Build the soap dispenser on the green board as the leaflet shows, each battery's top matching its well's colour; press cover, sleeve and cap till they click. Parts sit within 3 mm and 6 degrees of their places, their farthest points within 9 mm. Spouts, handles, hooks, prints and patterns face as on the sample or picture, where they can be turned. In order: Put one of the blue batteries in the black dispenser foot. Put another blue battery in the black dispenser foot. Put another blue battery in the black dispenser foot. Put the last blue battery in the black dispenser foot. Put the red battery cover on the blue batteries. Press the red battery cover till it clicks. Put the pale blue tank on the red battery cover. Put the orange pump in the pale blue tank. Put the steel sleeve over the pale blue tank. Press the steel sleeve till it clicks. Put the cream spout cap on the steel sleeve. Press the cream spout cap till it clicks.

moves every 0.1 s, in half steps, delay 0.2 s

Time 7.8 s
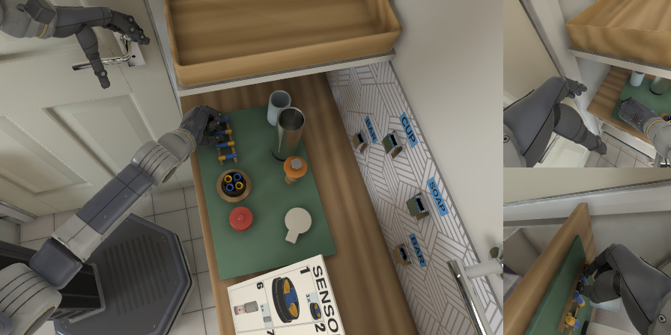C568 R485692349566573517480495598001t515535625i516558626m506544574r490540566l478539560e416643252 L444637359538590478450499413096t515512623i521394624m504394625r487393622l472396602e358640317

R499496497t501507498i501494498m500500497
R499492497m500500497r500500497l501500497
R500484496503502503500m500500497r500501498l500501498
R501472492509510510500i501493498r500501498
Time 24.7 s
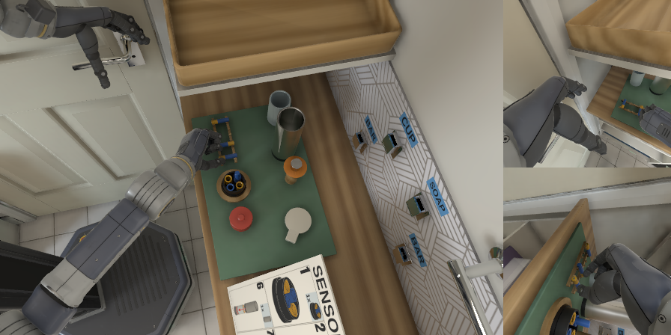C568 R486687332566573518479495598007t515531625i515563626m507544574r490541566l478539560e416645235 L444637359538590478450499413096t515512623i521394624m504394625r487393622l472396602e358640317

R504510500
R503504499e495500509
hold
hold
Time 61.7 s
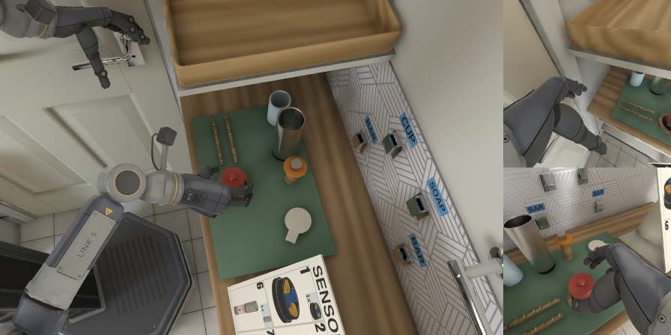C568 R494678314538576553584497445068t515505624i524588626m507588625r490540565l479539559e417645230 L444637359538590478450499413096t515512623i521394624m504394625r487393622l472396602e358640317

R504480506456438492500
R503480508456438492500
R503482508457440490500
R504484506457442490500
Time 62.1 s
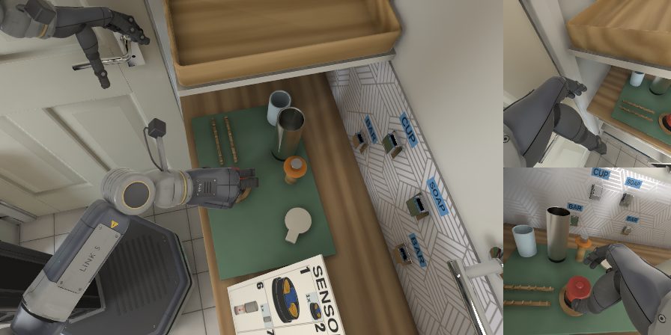C568 R494673314520590538598481494068t515505624i524588626m507588625r490540566l479539559e416645230 L444637359538590478450499413096t515512623i521394624m504394625r487393622l472396602e358640317

R502486505460448491500
R500492504472462494500
R499496502484476496500
R498498499492490499500
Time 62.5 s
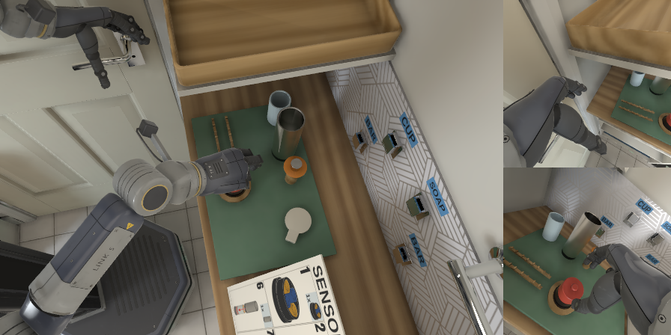C568 R495670315515598515589480542068t515505624i524588626m507588625r490540566l479539559e418645236 L444637359538590478450499413096t515512623i521394624m504394625r487393622l472396602e358640317

hold
hold
hold
hold
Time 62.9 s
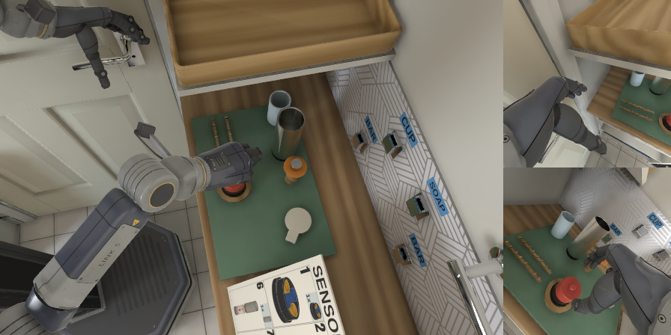C568 R495669316515599509584483552068t515505624i524588626m507588625r490540566l479539559e419645238 L444637359538590478450499413096t515512623i521394624m504394625r487393622l472396602e358640317

hold
R499502497
hold
R498500499
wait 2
Rt502501500i500502499
Rt525515500i500510498m500508501r500499503l500500501
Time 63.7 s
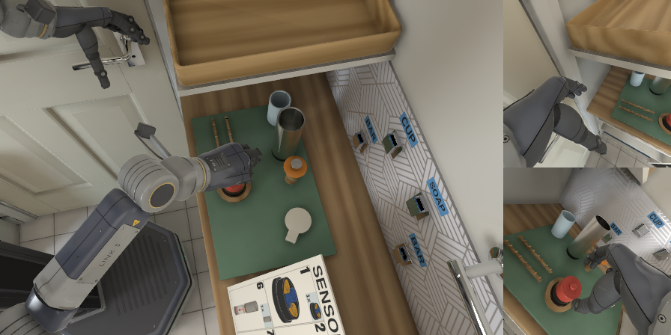C568 R495670316515599509584483552068t515505624i524588626m507588625r490540566l479539559e419645238 L444637359538590478450499413096t515512623i521394624m504394625r487393622l472396602e358640317

Rt549539490i502531490m499526500r499503524l500499510
Rt552563472i503546478m499549489r495537551l494515536
Rt526574457i502536480m498552478r493590537l483555541
Rt492564458i500519486m498536478r494595508l478579515
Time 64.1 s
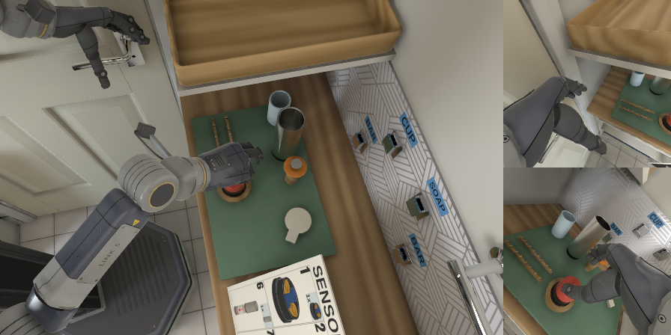C568 R495670316515599509584483552064t553529621i525610620m506606627r490539582l479538566e419645238 L444637359538590478450499413096t515512623i521394624m504394625r487393622l472396602e358640317

Rt481537475i500509491l485563492
Rt490511493i500505496m500504496r500519488l497527487
Rt496496505i495487512m500486511r500499500l501506495
Rt495482512i490453528m499439522r501469514l502487508
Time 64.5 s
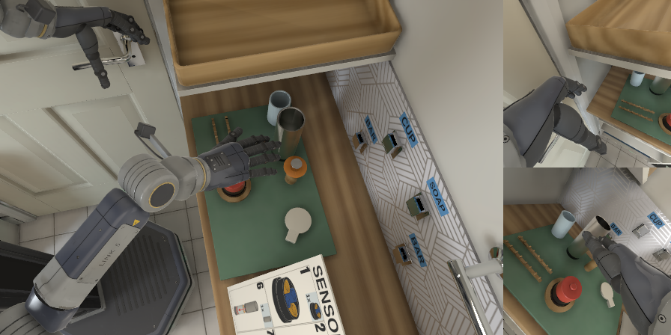C568 R495670316515599509584483552029t560602575i526640600m504652604r483637605l458615592e419645238 L444637359538590478450499413096t515512623i521394624m504394625r487393622l472396602e358640317

Rt485470513i491423525m501403495r504421504l509449511
Rt474459504i497425510m502414460r507411465l516426485
Rt471462495i500454499m501455454r506441448l515441461
Rt478473492i501483497m500488472r503481464l512475460
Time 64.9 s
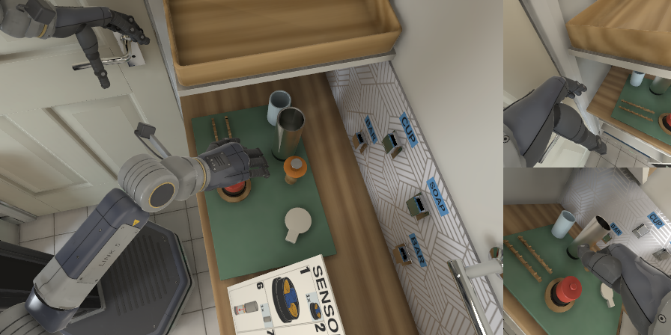C568 R495670316515599509584483552000t552585587i517596627m505588624r484599619l463597602e419645238 L444637359538590478450499413096t515512623i521394624m504394625r487393622l472396602e358640317

Rt488487497i500494498m501498491
Rt495497497m501500496r500500495l501500494
R498504499t498498499i500498500l500500498
R498514499i500499500
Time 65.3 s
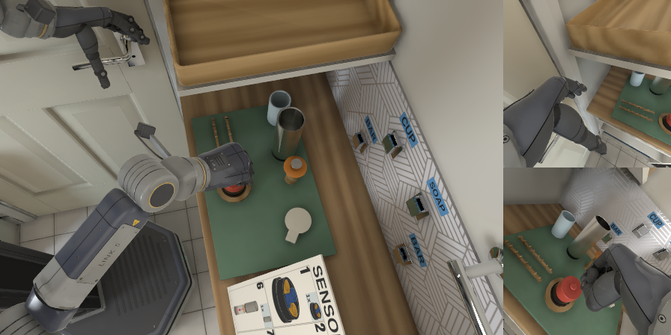C568 R495670316515599509584483552000t523547582i517549625m506543576r490539571l478539561e419645238 L444637359538590478450499413096t515512623i521394624m504394625r487393622l472396602e358640317

R498524499t498498499
R498528499
R499528497
R499526497
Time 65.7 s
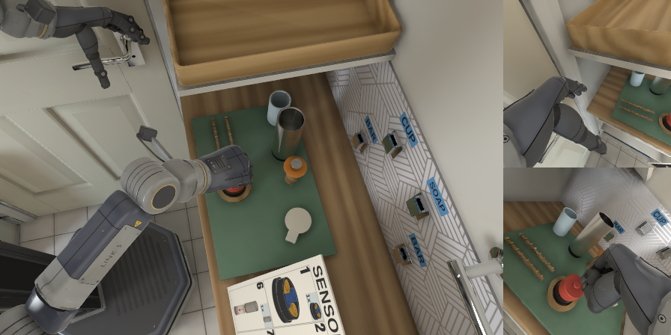C568 R495673316514599509584483552000t522545581i517548625m507544575r490540566l478539560e419645237 L444637359538590478450499413096t515512623i521394624m504394625r487393622l472396602e358640317

R498524499
R499526497
R498532495
R496538494
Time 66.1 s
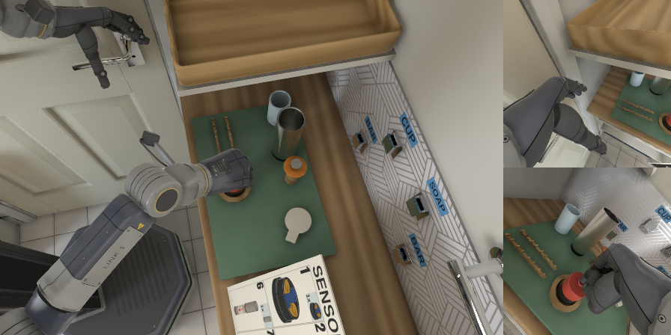C568 R495677316515598510584482552000t521544581i517548625m507544575r490540566l478539560e418645236 L444637359538590478450499413096t515512623i521394624m504394625r487393622l472396602e358640317

R496544494
R494552493
R492556493i500503501
R492560493i499504501
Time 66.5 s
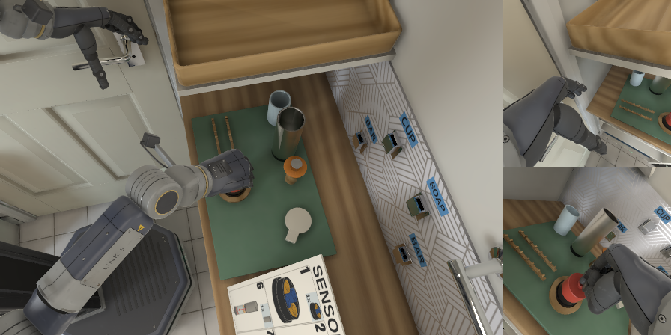C568 R496678317517598512583479551000t521544581i518545624m507544575r490540566l478539560e418645236 L443637359538590478450499413096t515512623i521394624m504394625r487393622l472396602e358640317

R492562493
Ri499504501
hold
Rt500501500i499505502
hold
R491558490i499506502
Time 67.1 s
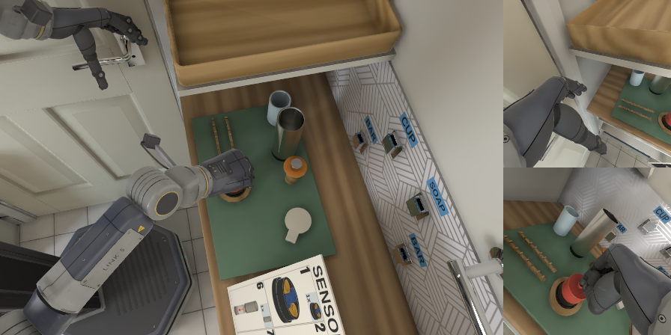C568 R496678317518598513583478551000t521543581i518544623m507544575r490540566l478539560e418645236 L443637358538590478450500413096t515512623i521394624m504394625r487393622l472396602e358640316

R491552490i499508502
R492542493i499508503
R492524493
R494504493i499508502
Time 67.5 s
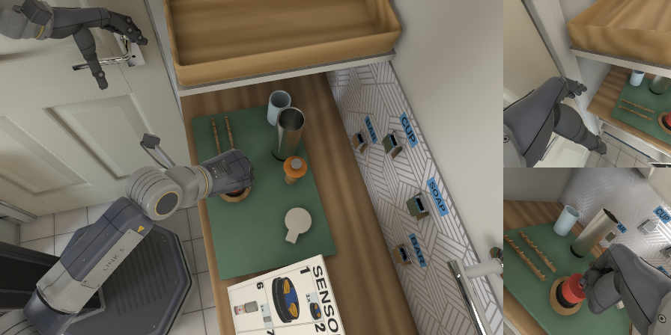C568 R496678317517598512583479551000t521544581i518545624m507544575r490540566l478539560e418645236 L443637359538590478450500413096t515512623i521394624m504394625r487393622l472396602e358640317

R498482495i499505501
R501464503496494499500i499504501
R507456520495484492500
R509464531491476484500i500499500e507496533
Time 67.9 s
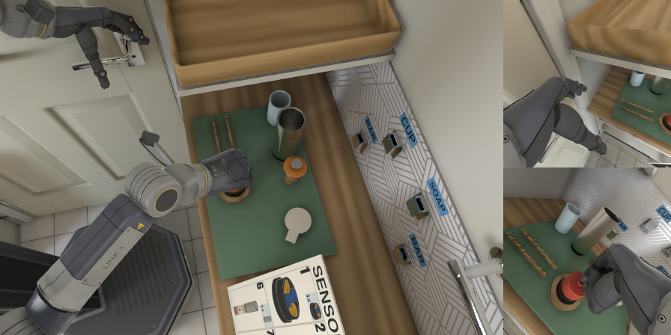C568 R495677316515598509584483552000t521544581i517551625m507544575r490540566l478539560e418645236 L444637359538590478450499413096t515512623i521394624m504394625r487393622l472396602e358640317

R511474534489472479500i500497499
R509484531490474481500i501496499
R508490518494484487500i501496499
R502496507498492493500i501496499
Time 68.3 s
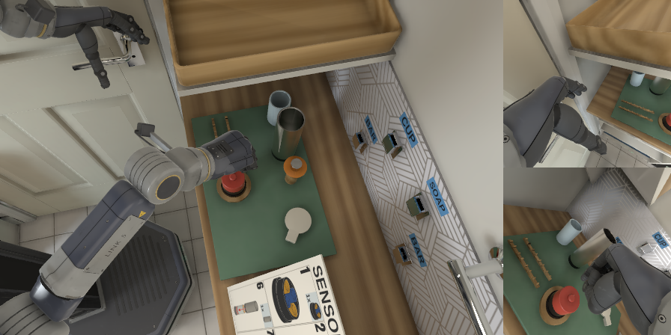C568 R497669322524597506572478566000t521544580i516553626m507544575r490540566l478539560e420645242 L444637359538590478450499413096t515512623i521394624m504394625r487393622l472396602e358640317

Ri500498499
hold
R498500499
Ri500498500
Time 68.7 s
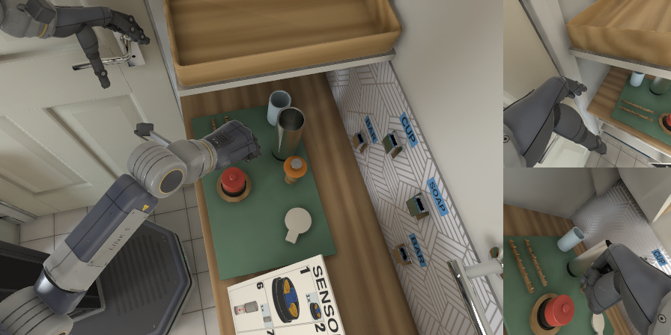C568 R499667324529595505565476572000t521544580i517548624m507544575r490540566l478539560e421645243 L444637359538590478450499413096t515512623i521394624m504394625r487393622l472396602e358640317

Rt500500501i500499500
Rt500500513i499511503
Rt497486535i497534505
Rt495458542i498549501
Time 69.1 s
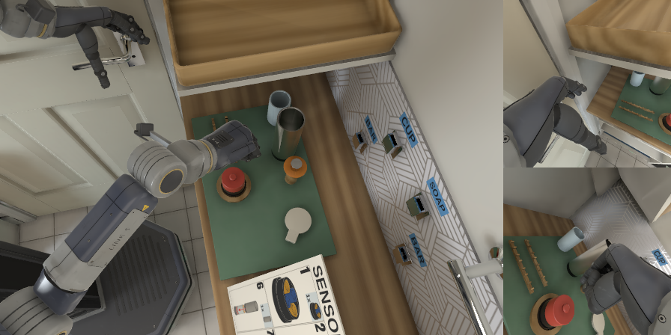C568 R499667325529595506565476572000t521544581i517547624m507544575r490540566l478539560e421644243 L444637359538590478450499413096t515512623i521394624m504394625r487393622l472396602e358640317

Rt495447527i500545496l501500500
Rt497459508
Rt499479498i500511497
hold
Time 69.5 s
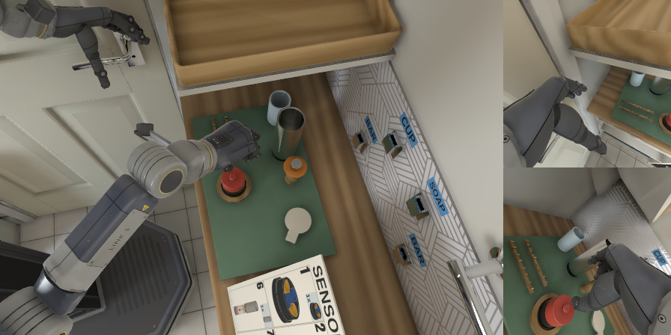C568 R499667325529595506565476572045t516509625i515595627m507544575r490540566l478539560e421644243 L444637359538590478450499413096t515512623i521394624m504394625r487393622l472396602e358640317

hold
R499498508499496497500t500510501i500494502
R498496523497488492500t500511501i500488502
R499494547496474483500t500514500i500488501
R503492565493462474500t500510500i500489500
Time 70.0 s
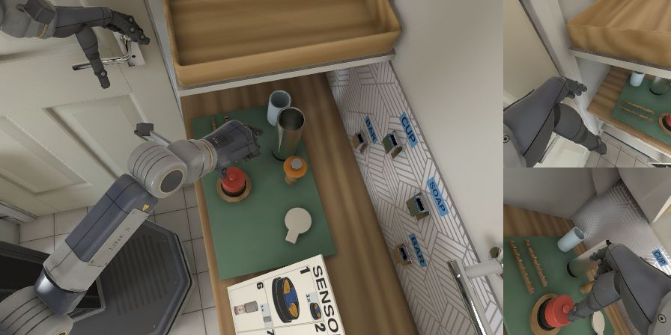C568 R499667325530595506564476573069t515491624i515604624m507544575r490540566l479539560e421644244 L444637359538590478450499413096t515512623i521394624m504394625r487393622l472396602e358640317

R510494568492452465500t500506500i500497499
R514502563489444462500i500496500
R519510556483442459500t500508500i500494500m500500499r500500499l500501499
R522516555480444458500t500501500i500498500r499500500l500501500
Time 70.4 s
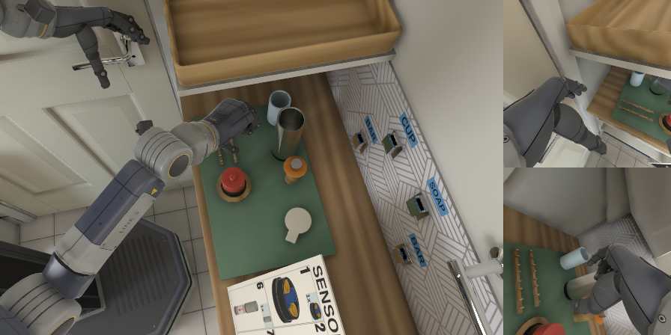C568 R501666339545589511537471588046t515505624i515590625m507544575r490540566l479539560e424643249 L444637359538590478450499413096t515512623i521394624m504394625r487393622l472396602e358640317

R527516553476448461500r500500501
R532514551474452462500r500500501
R538506542479460466500
R538498529484468475500
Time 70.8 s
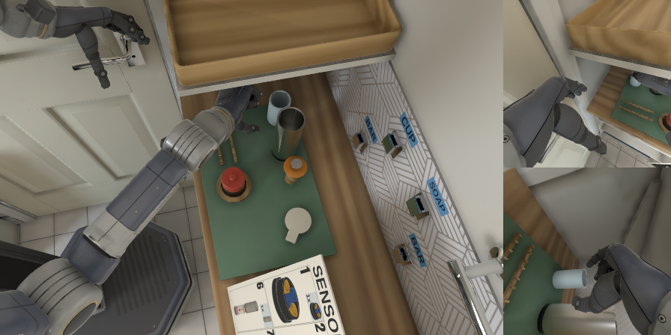C568 R506668350561577520494479598041t515509624i515586625m507544574r490540566l478539559e434641254 L444637359538590478450499413096t515512623i521394624m504394625r487393622l472396602e358640317

R527494514490478486500
R513494505497490492500
Rt500499500
hold
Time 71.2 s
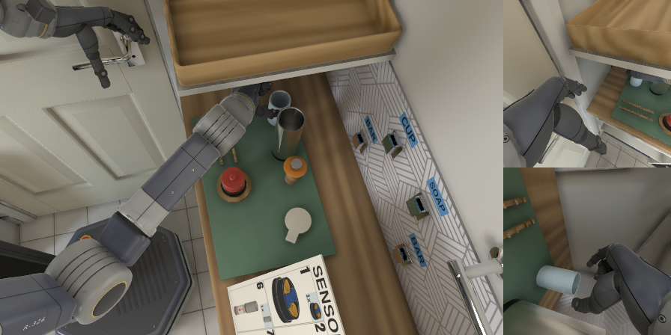C568 R515669359571565528464499593044t515507624i515587625m507544574r490540567l478540560e444635260 L444637359538590478450499413096t515512623i521394624m504394625r487393622l472396602e358640317

hold
hold
R503506499
R508514501
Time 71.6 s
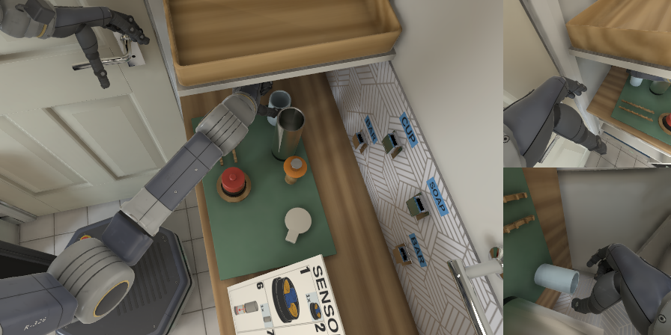C568 R515669360571564528463500593045t515506624i515587625m507544574r490540567l478540560e445635260 L444637359538590478450499413096t515512623i521394624m504394625r487393622l472396602e358640317

R514522503
R515530506500498500500
R513528505
R512522502500500500500
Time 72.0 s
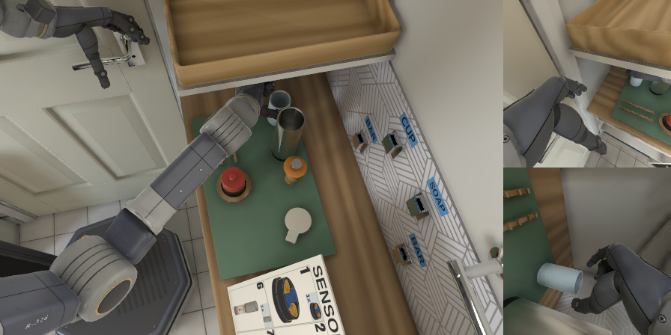C568 R517672360571564528463500593045t515506624i515587625m507544574r490540567l478540560e446634261 L444637359538590478450499413096t515512623i521394624m504394625r487393622l472396602e358640317

R508512501
R503506499
R500502500
hold
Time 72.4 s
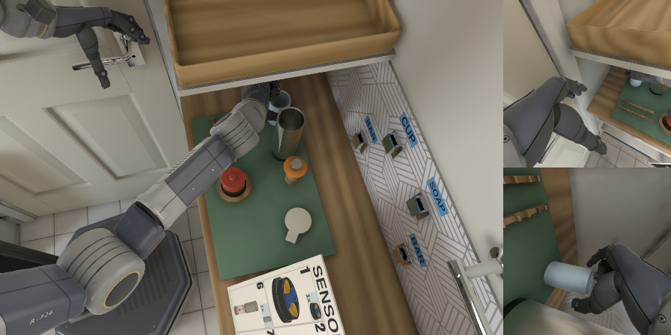C568 R520677362571564529462500593045t515506624i515587625m507544574r490540567l478540560e449632263 L444637359538590478450499413096t515512623i521394624m504394625r487393622l472396602e358640317

hold
hold
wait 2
R497496497
hold
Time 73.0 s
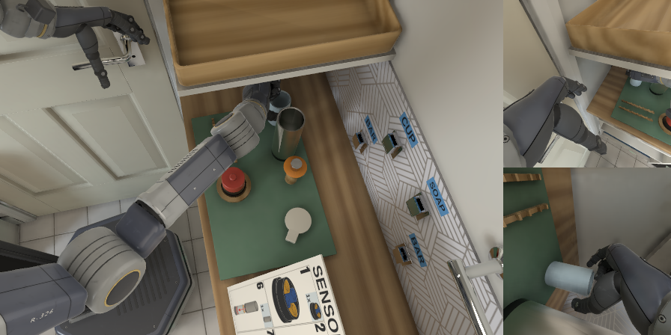C568 R520678362571564529462500593045t515506624i515587625m507544574r490540567l478540560e450632263 L444637359538590478450499413096t515512623i521394624m504394625r487393622l472396602e358640317

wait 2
Rt500505500i500494500
hold
Ri500495500
Rt500504500i500495500
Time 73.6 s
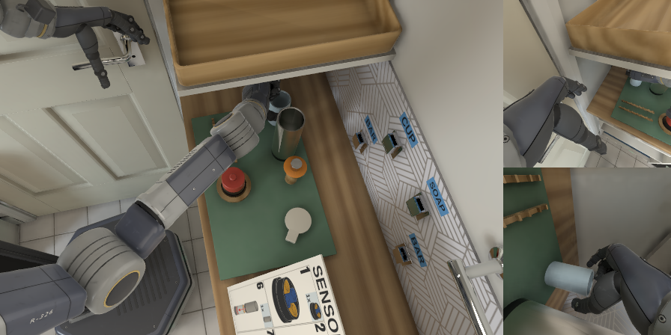C568 R520677362571564529462500593043t515507624i515586625m507544574r490540567l478540560e450632263 L444637359538590478450499413096t515512623i521394624m504394625r487393622l472396602e358640317

Rt500504500i500495500
Ri500495500
Rt500504500i500495500
Rt500504500i500495500
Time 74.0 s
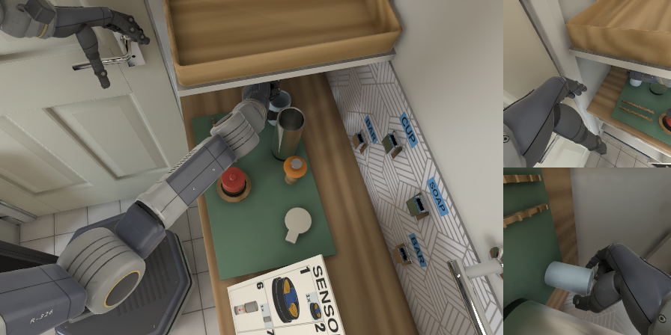C568 R520677362571564529462500593034t515513624i515579625m507544574r490540567l478540560e450632263 L444637359538590478450499413096t515512623i521394624m504394625r487393622l472396602e358640317

Rt500501500i500499500
Rt500505499i500495499m500500499r500500498l501500499
Rt500510499i501491499m500500497r500500497l501500497
Rt500511499i501489499r500500497
R499496497t500513498i501488498m500500497r500500497l501500497
R499492497m500500497r500500497
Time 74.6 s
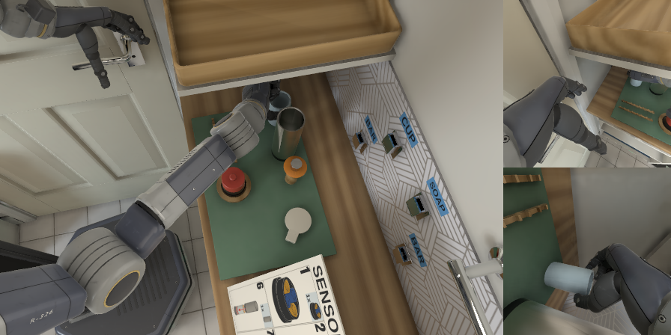C568 R520677362571564529462500593030t515515624i515576625m507544573r490540565l479540558e450632263 L444637359538590478450499413096t515512623i521394624m504394625r487393622l472396602e358640317

R493486495m500500497r500500497l500500498
R482480491501498496500t501512499i502488498m500500497r500500497l500500498
R461476479502496494500
R436474459505494493500m500500497r500501497l500501498
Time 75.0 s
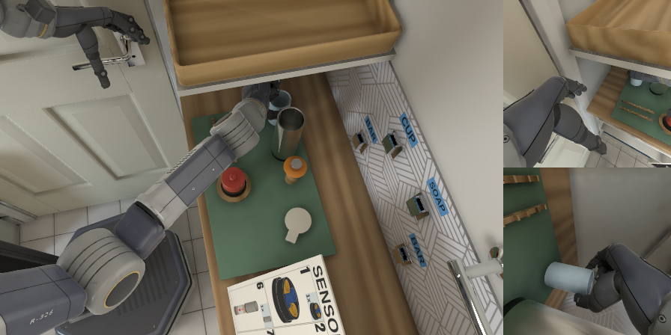C568 R520676361571564529462500593029t515515624i515575625m507544569r490540561l479540555e449632262 L444637359538590478450499413096t515512623i521394624m504394625r487393622l472396602e358640317

R425470439505494493500
R424462424504496495500m500500497r500501498l500501498
R434456415
R450452406499500502500m500501498r500501499
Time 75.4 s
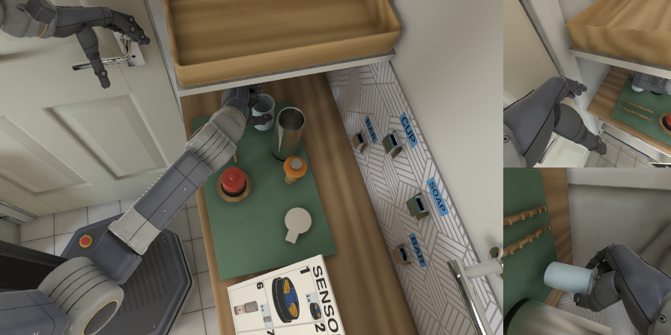C568 R508670353573560533459500591029t515515624i516575625m507544565r490541558l479541553e438640251 L444637359538590477450499413096t515512623i521394624m504394625r487393622l472396602e358640316

R467452402497504503500
R479458398495506507500
R486472407495506507500r499501499l500501499
R488492425496506505500
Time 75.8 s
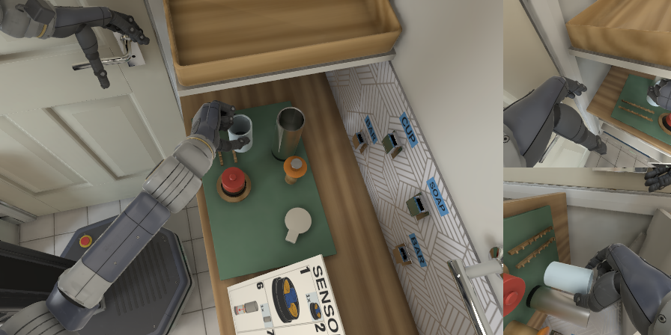C568 R496660334573560533459499591030t515515624i516575625m507545563r490541557l478541552e424645237 L444637359538590477450499413096t515512623i521394624m504394625r487393622l472396602e358640317

R491504450
R495506474
R497504490
hold
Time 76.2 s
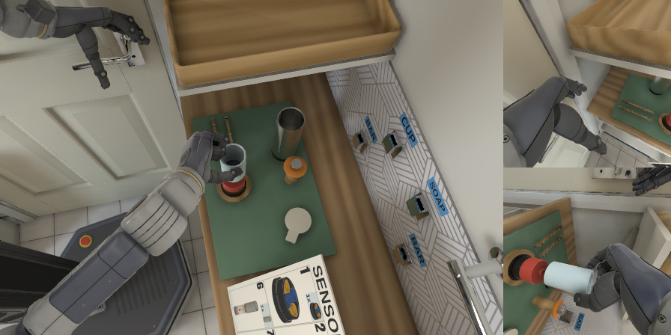C568 R494658317572564529462500593030t515515624i516575625m507545563r490542556l478542551e415645230 L444637359538590478450499413096t515512623i521394624m504394625r487393622l472396602e358640317

hold
hold
hold
R496504499
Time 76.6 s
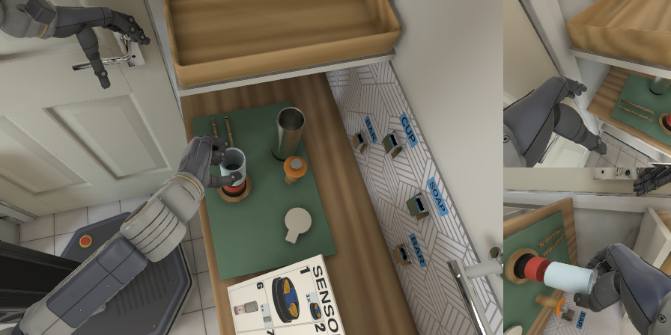C568 R494658316571564529462500593030t515515624i516575625m507545563r490542556l478542551e414645229 L444637359538590478450499413096t515512623i521394624m504394625r487393622l472396602e358640317

R496512499
R496518499503500499500
R498520499
R498516499
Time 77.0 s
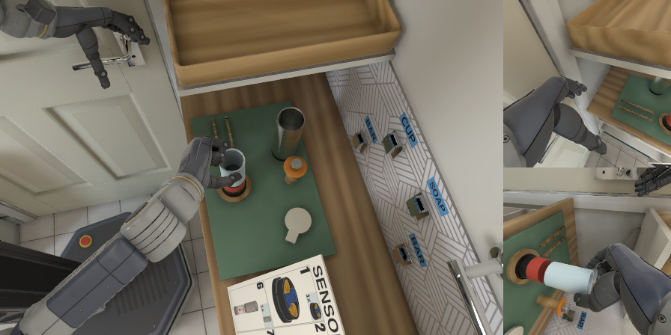C568 R493659316571564529462500593030t515515624i516575625m507545563r490542556l478542551e414645229 L444637359538590478450499413096t515512623i521394624m504394625r487393622l472396602e358640317

R496508499
R496504499
R498500499
hold
